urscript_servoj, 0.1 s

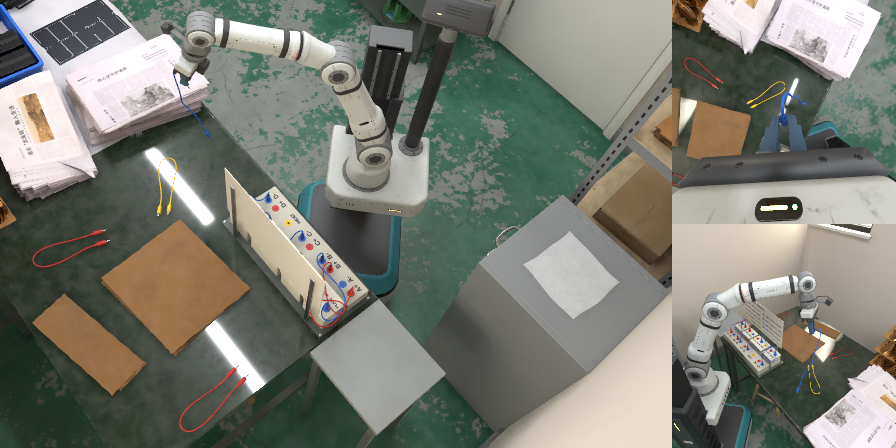R joints 80 18 60 -8 88 27, 132 -564 462, -8 -27 -96, -95 30 0, 11. Torso joints 369. Base. Camera 1343 -179 1888, -50 4 -87, -9 99 10
servoj([1.3924, 0.3094, 1.0428, -0.1325, 1.5295, 0.4683])
rq_move(229)
set_torso([0.369])
set_base([0.000, 0.000, 0.0000])

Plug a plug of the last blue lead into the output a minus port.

servoj([1.3894, 0.2884, 1.0425, -0.1470, 1.5043, 0.4298])
rq_move(255)
set_base([0.000, 0.000, -0.0002])
